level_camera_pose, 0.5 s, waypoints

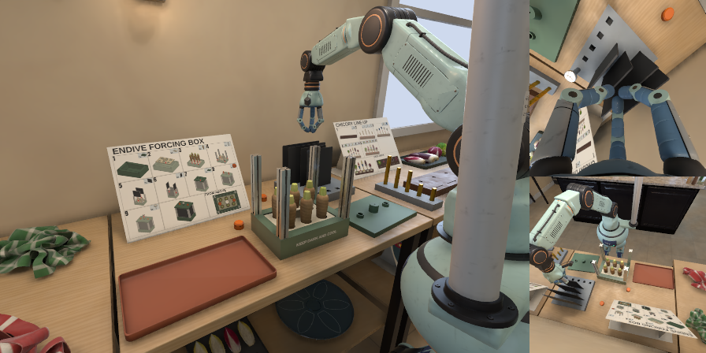R 181 174 1041, 1 100 -1, -66 1 75, 7, tips 0 -14 143, 9 5 142, -9 5 142. Base. Camera 449, 0 34 94, 100 0 0
R545544510501600499434501575007t500500500i500500500m500500500 B500500500

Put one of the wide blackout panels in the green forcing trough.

R546555525501600499448501586026t500493503i510505505m491506505
